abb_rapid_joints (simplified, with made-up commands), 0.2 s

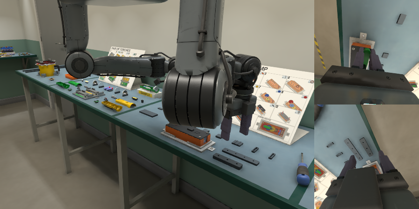R joints -23 13 -18 120 47 -96 83, 270 -239 921, 0 1 -100, -95 31 0, 70. L joints -7 4 -29 99 -13 -91 -48, 331 64 879, 0 1 -100, 100 0 0, 20. Torso joints 608. Base. Camera -362 -514 1245, 67 66 -34, 70 -71 0
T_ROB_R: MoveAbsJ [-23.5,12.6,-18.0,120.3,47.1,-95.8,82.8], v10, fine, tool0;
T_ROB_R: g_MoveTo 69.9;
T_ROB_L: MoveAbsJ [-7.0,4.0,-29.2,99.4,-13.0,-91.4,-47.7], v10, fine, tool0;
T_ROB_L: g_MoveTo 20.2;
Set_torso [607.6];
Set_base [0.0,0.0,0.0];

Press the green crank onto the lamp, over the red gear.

T_ROB_L: MoveAbsJ [-6.5,4.3,-33.8,98.8,-11.8,-91.1,-44.3], v150, fine, tool0;
T_ROB_L: g_MoveTo 0.0;
